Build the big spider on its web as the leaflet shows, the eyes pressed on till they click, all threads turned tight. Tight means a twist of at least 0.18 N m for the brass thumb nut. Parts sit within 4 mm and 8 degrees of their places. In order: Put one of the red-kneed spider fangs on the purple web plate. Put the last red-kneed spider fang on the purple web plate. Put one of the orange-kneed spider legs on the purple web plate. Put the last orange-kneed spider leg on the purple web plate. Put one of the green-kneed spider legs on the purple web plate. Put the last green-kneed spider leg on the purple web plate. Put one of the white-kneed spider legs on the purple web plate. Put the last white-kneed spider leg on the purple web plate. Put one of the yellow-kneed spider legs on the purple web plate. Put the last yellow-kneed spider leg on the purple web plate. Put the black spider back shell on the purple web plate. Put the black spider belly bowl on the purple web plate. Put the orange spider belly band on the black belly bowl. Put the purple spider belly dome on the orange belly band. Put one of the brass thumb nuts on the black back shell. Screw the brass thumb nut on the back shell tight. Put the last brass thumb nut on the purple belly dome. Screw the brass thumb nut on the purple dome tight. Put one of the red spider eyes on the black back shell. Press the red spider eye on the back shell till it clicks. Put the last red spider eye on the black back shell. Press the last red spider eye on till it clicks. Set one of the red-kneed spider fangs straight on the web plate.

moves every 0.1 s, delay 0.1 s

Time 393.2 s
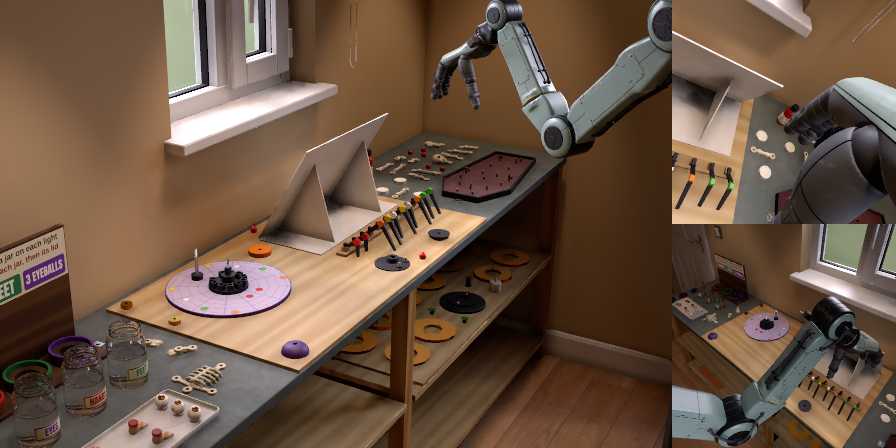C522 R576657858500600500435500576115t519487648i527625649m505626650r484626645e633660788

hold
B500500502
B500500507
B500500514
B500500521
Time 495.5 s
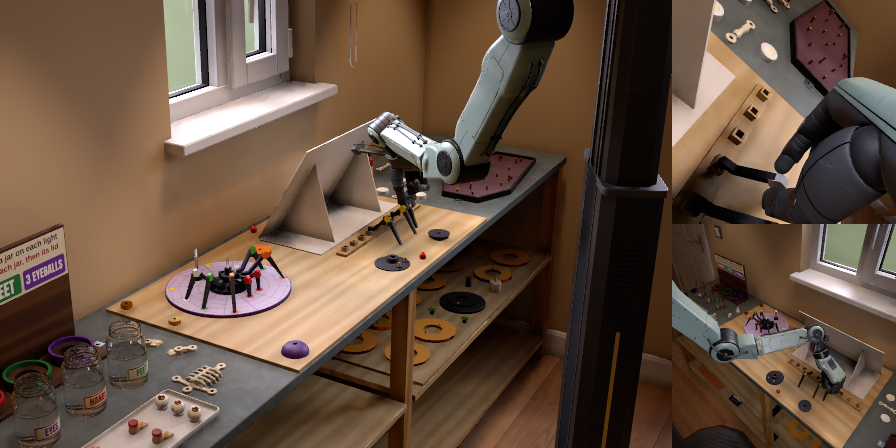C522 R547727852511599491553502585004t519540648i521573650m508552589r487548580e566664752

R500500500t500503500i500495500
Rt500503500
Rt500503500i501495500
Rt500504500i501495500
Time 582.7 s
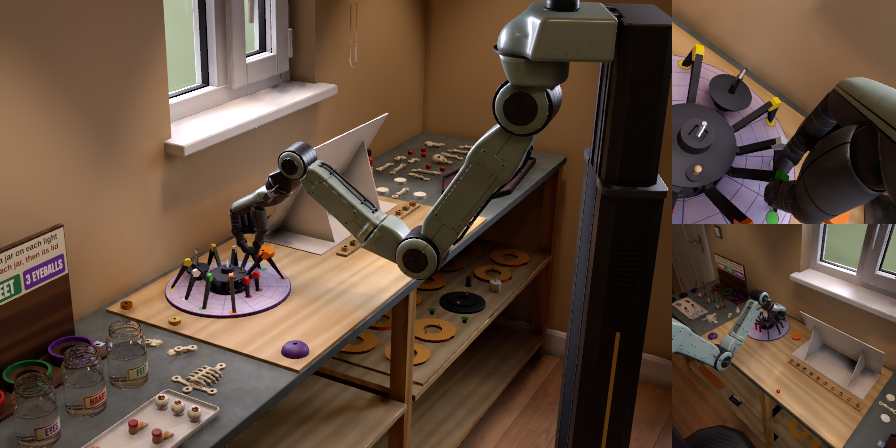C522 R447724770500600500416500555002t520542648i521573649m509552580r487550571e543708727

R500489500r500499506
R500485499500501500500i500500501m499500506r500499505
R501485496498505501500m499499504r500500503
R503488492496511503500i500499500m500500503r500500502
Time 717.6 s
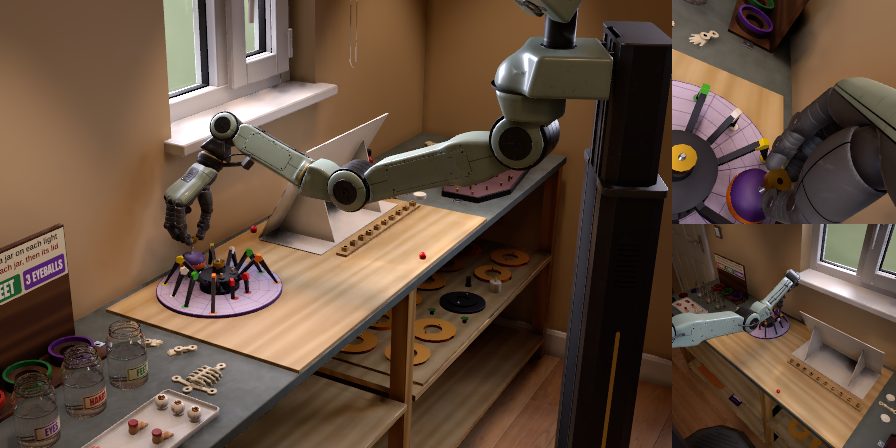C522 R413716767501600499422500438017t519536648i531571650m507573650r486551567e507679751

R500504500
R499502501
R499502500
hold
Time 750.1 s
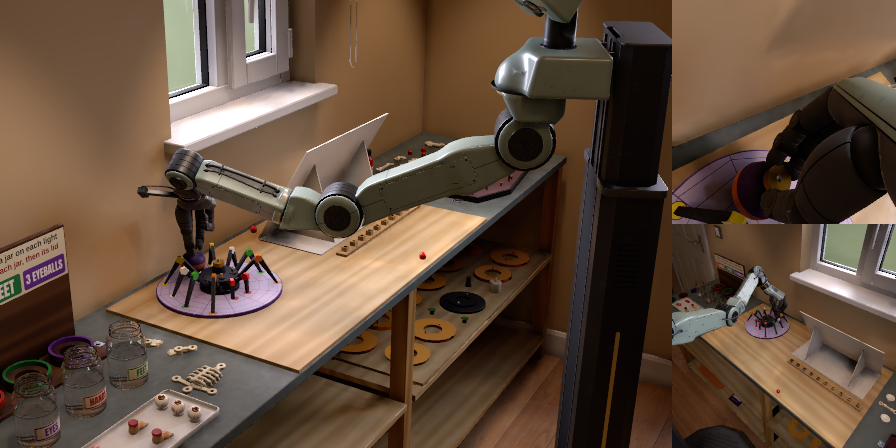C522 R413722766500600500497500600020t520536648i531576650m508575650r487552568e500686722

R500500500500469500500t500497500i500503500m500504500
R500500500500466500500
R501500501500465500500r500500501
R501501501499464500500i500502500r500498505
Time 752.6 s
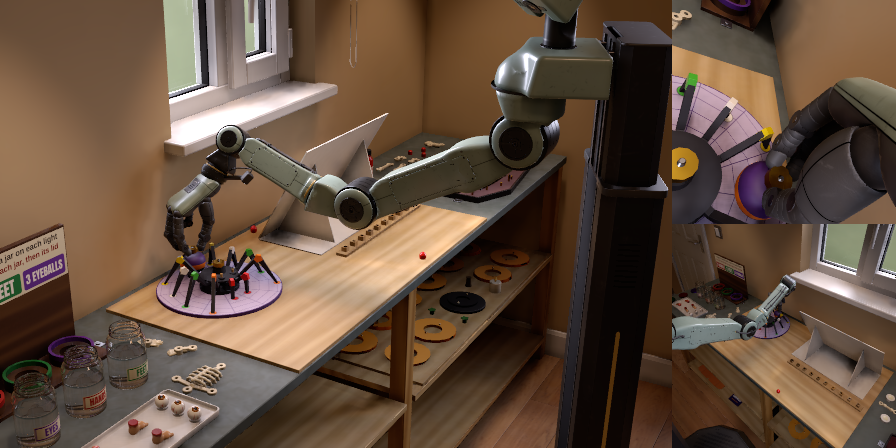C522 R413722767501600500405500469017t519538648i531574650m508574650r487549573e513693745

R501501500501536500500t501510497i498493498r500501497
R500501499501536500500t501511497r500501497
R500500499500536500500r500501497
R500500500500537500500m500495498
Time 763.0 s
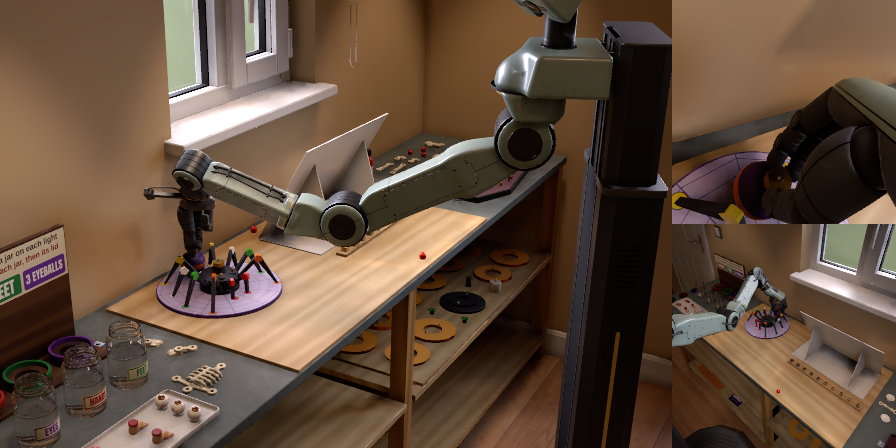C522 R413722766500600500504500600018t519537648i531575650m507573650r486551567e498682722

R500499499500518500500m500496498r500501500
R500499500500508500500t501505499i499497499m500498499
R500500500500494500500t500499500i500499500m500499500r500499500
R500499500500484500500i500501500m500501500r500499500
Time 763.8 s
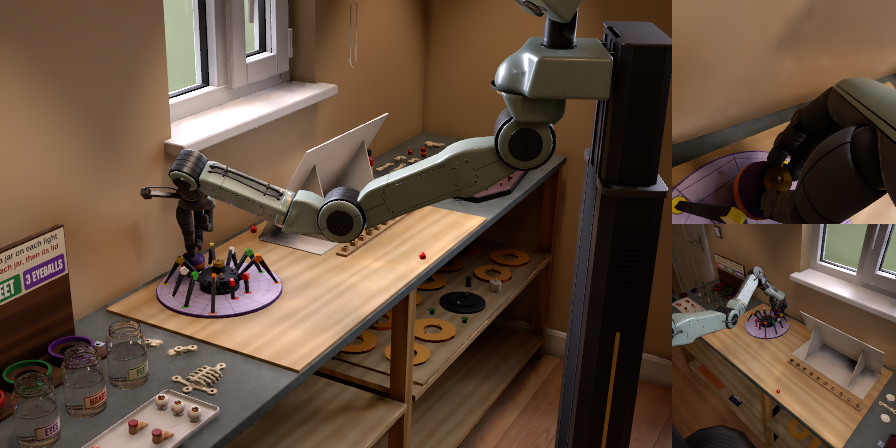C522 R413722766500600500489500599021t519535648i531576650m507574650r486551567e503690722

R501500500500467500500i500502500
R500501501500464500500t500499500
R500501501499463500500m500502500r500499505
R501500501499464500500i500501500r501498507
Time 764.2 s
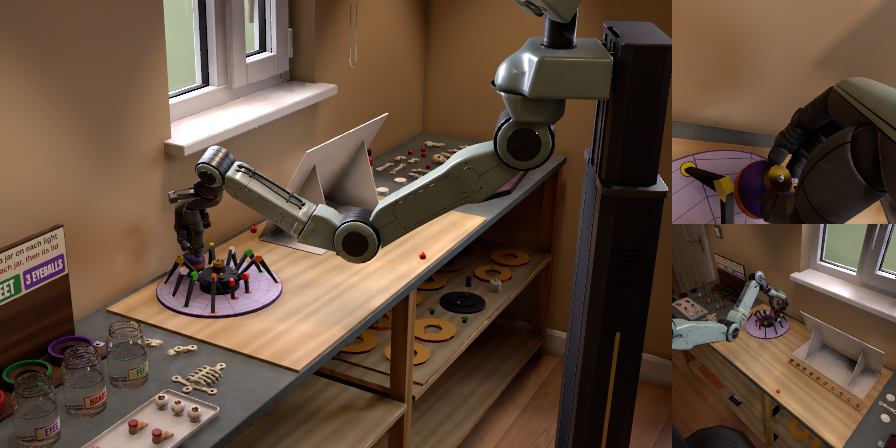C522 R413722766501600500435500576027t519533648i531579650m507578650r486550568e512701726

R501500501499464501500r501497508
R500500500499463501500m501500500r500499507
R500501501499464500500r500500505
R500500501499464500500
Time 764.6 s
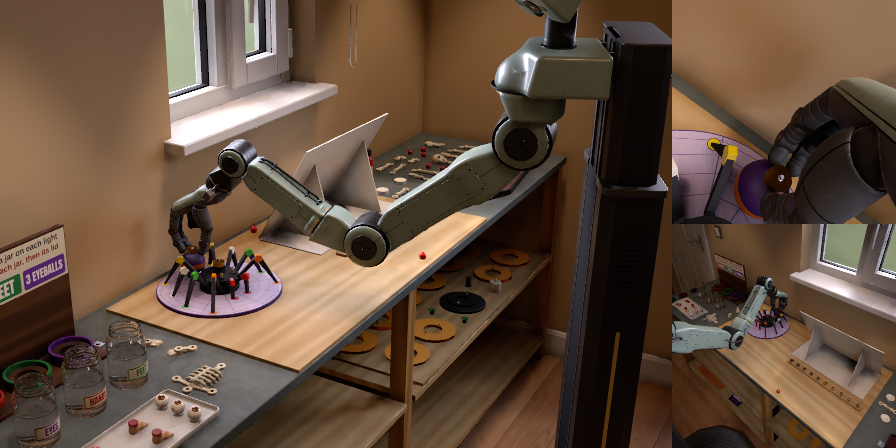C522 R414722766500600501407500537028t519533648i531580650m508579650r486548577e516702734

R500500501499464500500
R500500501499463500500r500500501
R500500501499463500500
R500500501499465499500t500502500i500497500m500497500
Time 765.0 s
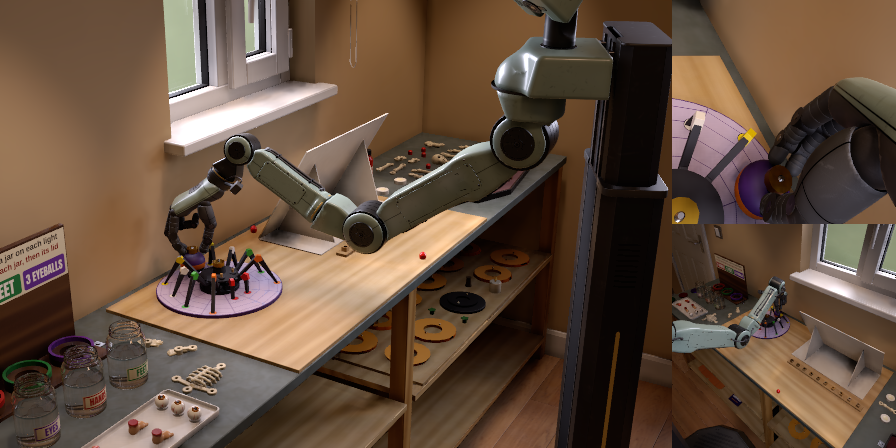C522 R413722767500600501402500482028t519533648i531580650m508579650r487548579e514695743

R500500500499468499500t500504500i500495500m500495500
R500499500499472500500t500504500i500495500m500495500
R501499500499490500500t500504500i500494500m500495500
R501500500499512500500t500504500i500499500m499500500
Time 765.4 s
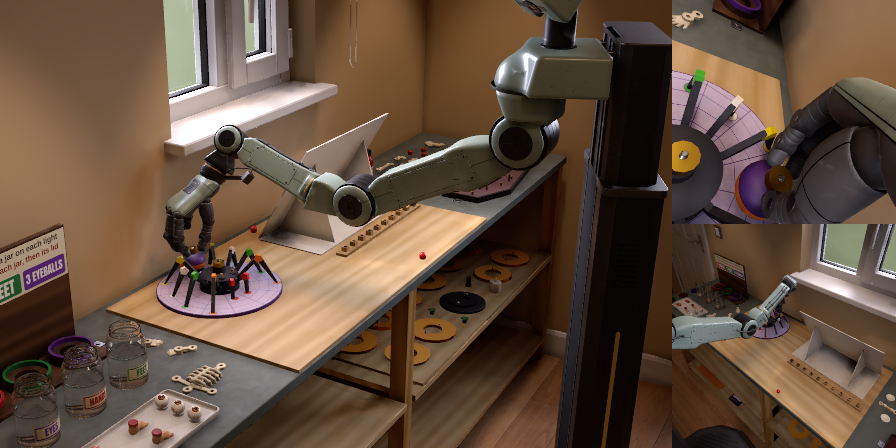C522 R413722767500600501418500442021t519536649i531576651m508575650r487548580e509684749

R501500500500526500500t500501500i499497499m500499499
R501501500500532500500t502505498i499496498m500496498r500500498
R500501499500535500500t503509497i499493497m500493497r500500496
R500500499500537500500t503512497i499492498
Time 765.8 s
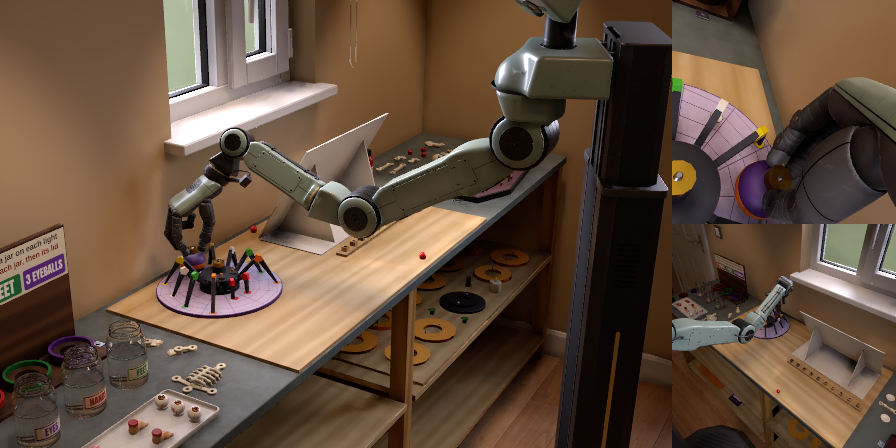C522 R413722767500600500402500478019t519537648i531575650m508575650r487548579e514697742

R501500499500537500500r500500496
R500500499501537500500r500500497
R500500499501537499500r500500497
R500500499501537499500t502511497r500501497
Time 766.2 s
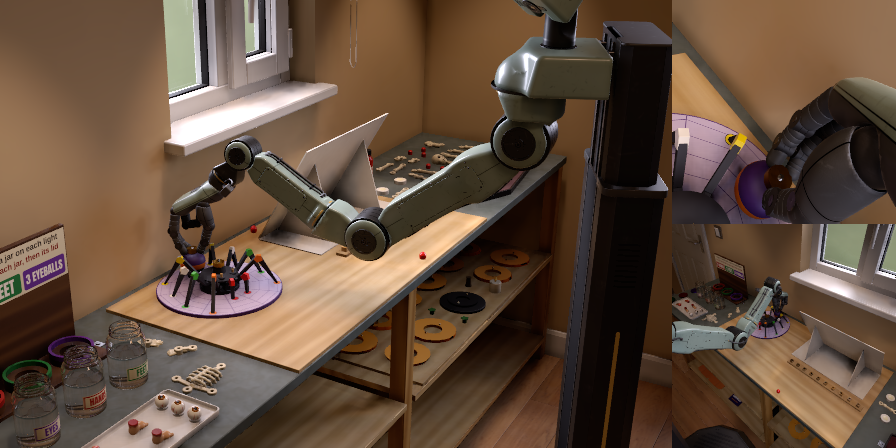C522 R414722767500600499406500534018t519538648i531575650m508574649r487548574e516703733

R500500499501536500500
R500500499501536500500r500501497
R500500499501537499500
R499500499500537499500r500501497
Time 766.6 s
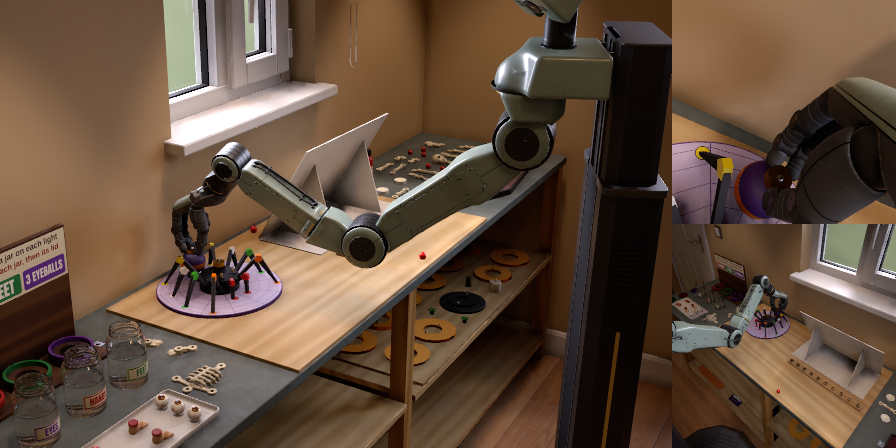C522 R414722767499600499438500578018t519538648i531575650m508574649r487549570e511700726

R499500499500536499500
R500500499501535499500
R500500499501533499500r500502499
R499499500500528499500
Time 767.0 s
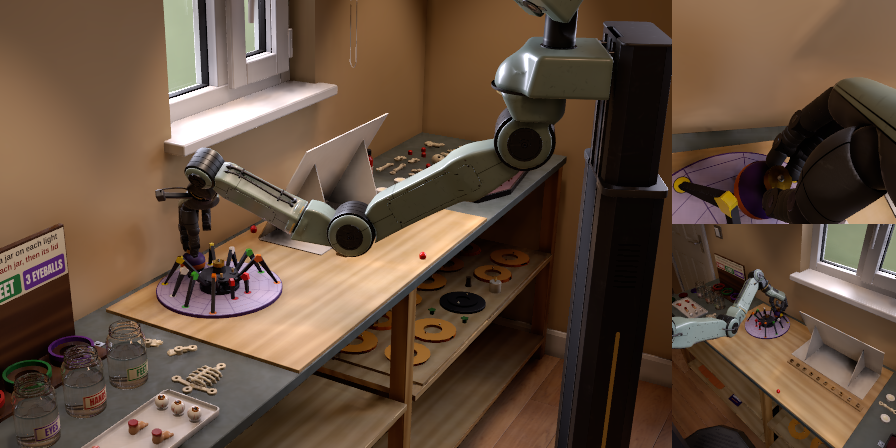C522 R413722766499600499487500599018t519537648i531574650m508574649r487550568e502688722

R499499500500522499500
R500499500500519500500
R500499500500516500500t502509498i499495498m500496499
R500500500500503500500t501503500i500498500m500499500
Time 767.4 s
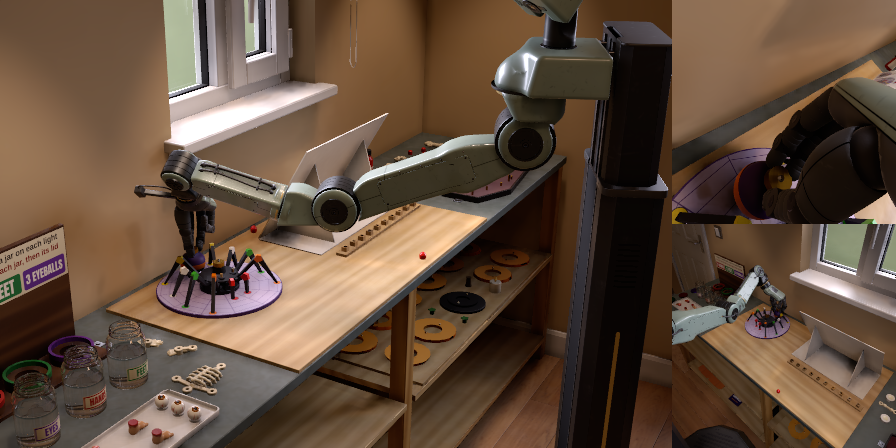C522 R413722766499600500521501598018t518537648i531574650m508574649r487552567e495674722

R500500500500488500500t500499500i500501500m500501500
R500500500500482500500
R500500500500480500500t500499500i500501500
R500500500500475500500m500501500
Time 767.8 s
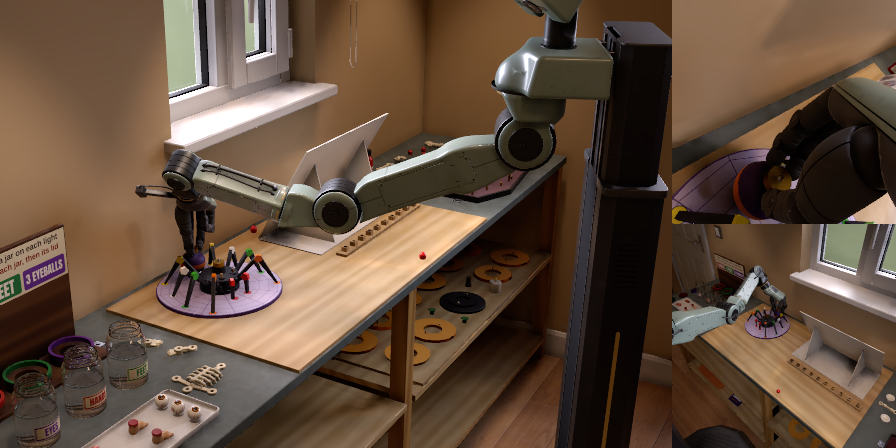C522 R413722766500600500505500600021t519536649i532576650m508575649r487552567e500685722

R501500500500471500500t500497500i500503500m500503500
R501500500500468500500m500504500
R500500500500466500500
R500501501500464500500i500502500r500499502
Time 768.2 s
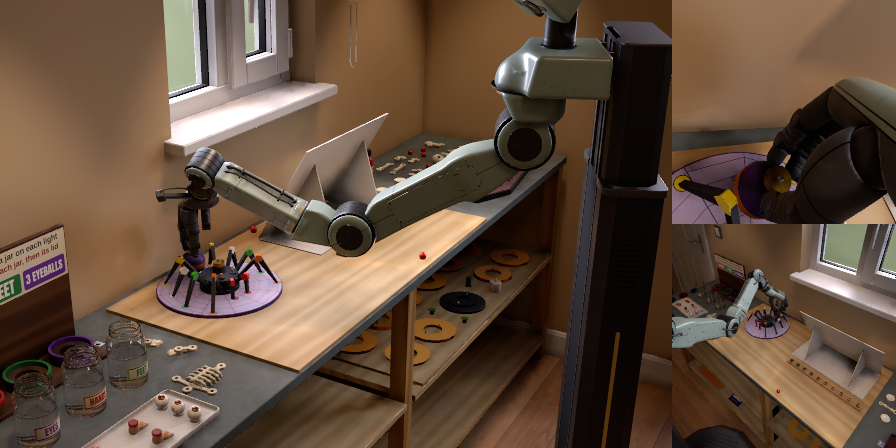C522 R413722766500600500454500589027t519533649i532579650m508579649r487552567e509697724

R500501501500464500500i499501500r500497507
R501500501499464500500r500497508
R501500500499464500500t501500500r500498508
R500501501499464500500r500499505
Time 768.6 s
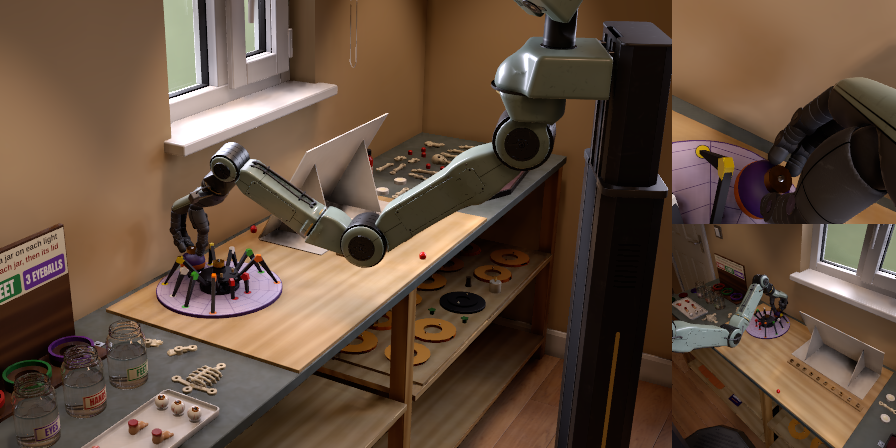C522 R414722766501600501414500551028t519533649i531580650m508579649r487549576e515703731

R500501501499463500500r500500504
R500500501499463500500r500500502
R500500501499464500500
R500500501498464500500
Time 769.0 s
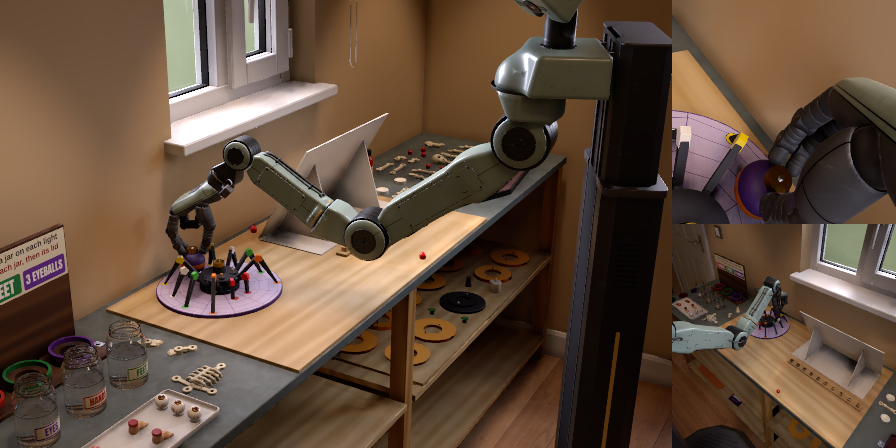C522 R413722767500600501400501498028t519533649i531580650m508579649r487548579e515699739

R500500500498464500500i500498499
R500500500499466500500t500504500i500494499m500496500
R501500500499469500500t500505500i500494500
R501499500499474500500m500496500
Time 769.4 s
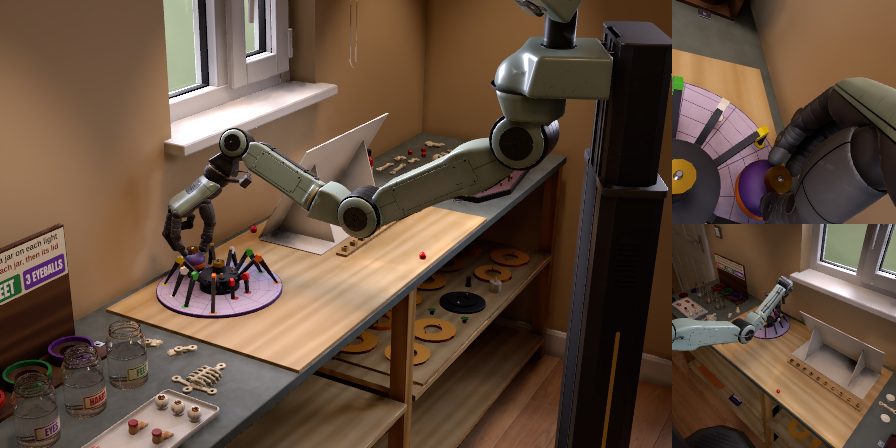C522 R413722767500600501412500453023t520535649i531576650m508577650r487548579e510687748

R500499500499486500500t500499500i500501500m500496500
R500499500499496499500t500501500i500497499m499500500
Rt500506498i499495498m500499499r500500499
R501500500500500500500t501510497i499493498m500497498r500500496
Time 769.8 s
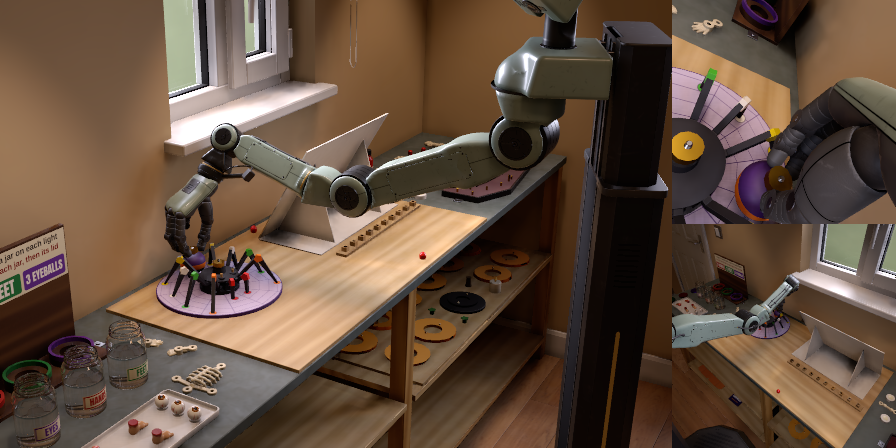C522 R413722767500600500422500438021t520535649i531576650m508575650r487548579e508681750

Rt500508498i499495499m500497499
Rt501508498i499494499m500497499r500500496
Rr500500497
Rr500500497
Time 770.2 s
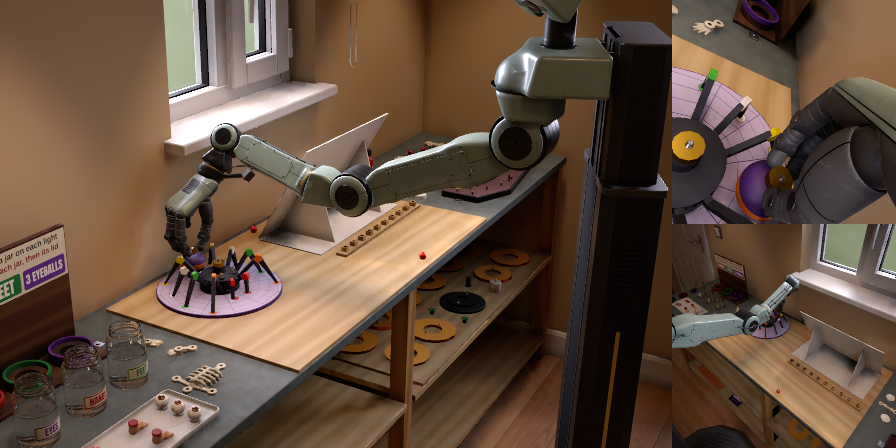C522 R413722767500600500422500438018t519537648i531575650m508575649r487549574e508682750

R500501500m500496499r500501497
Rt501508498r500501497
R500501501t501509498i499494498r500501497
Rt501510498i499493498r500501497
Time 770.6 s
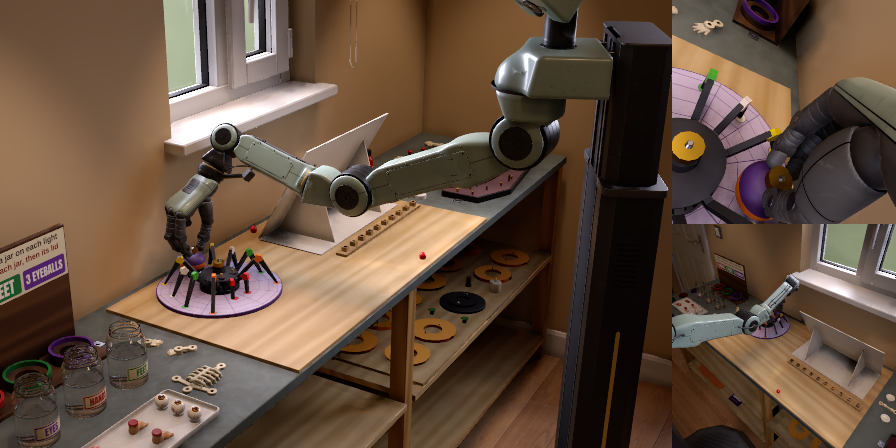C522 R413722767500600500422500438018t519537648i531575650m508574649r487550570e508681750

Rt501511497m500496498
Rr500501498
R500501500501507500500r500502499
R500501500501518500500
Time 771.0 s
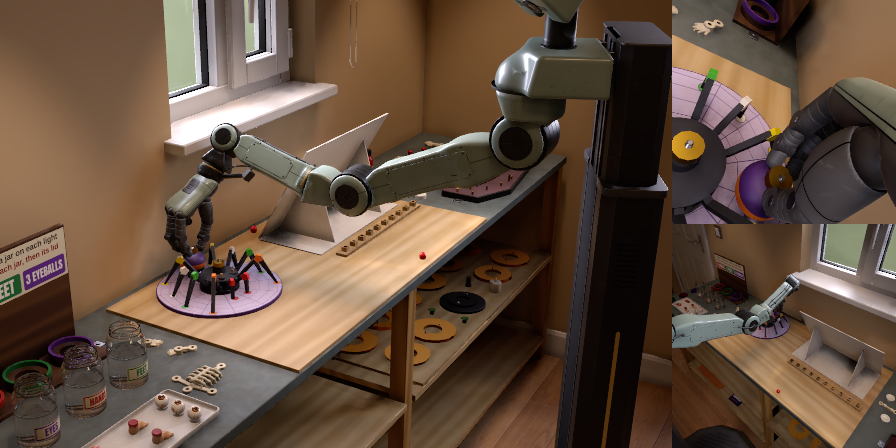C522 R413722767500600500421500439018t520538648i531575650m508574649r487551568e509683749

R500501500500525500500
R500501500500530500500
R500501500500535500500
R500501500500537500500
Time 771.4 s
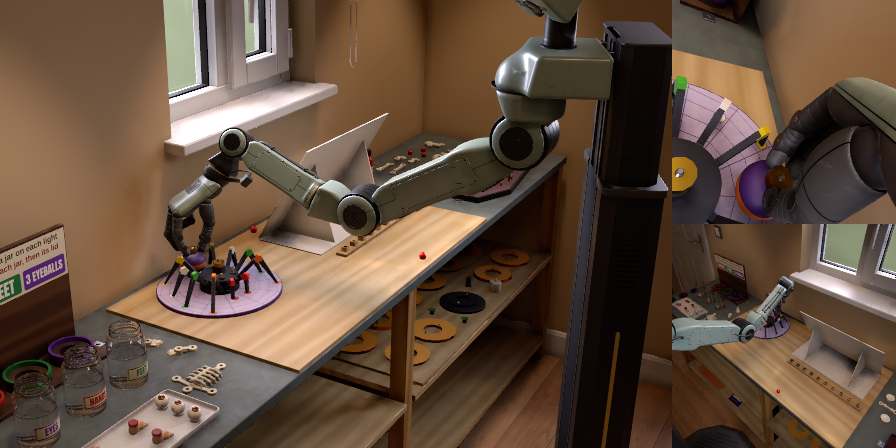C522 R413722767500600500403500474018t519538648i531575650m508574649r487552568e514696743

R500501500501538499500
R500501500501539499500t503511497i499492497
R500501500501539500500
R500501500501538500500
